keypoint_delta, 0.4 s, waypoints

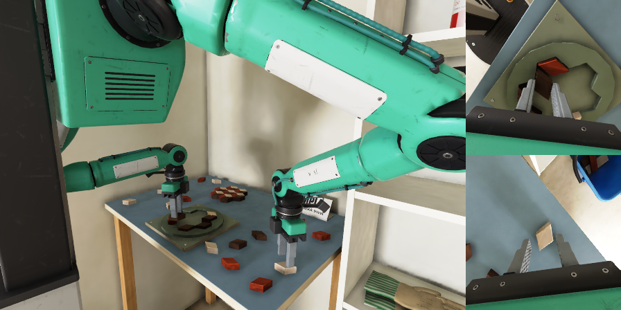R 143 407 609, 0 100 1, 24 1 -97, 42. L -198 386 838, 0 100 0, 25 0 97, 28. Camera 452, 0 21 98, 100 0 0

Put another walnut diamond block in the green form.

R499514497500499501499499501 L499519500492501474506501528
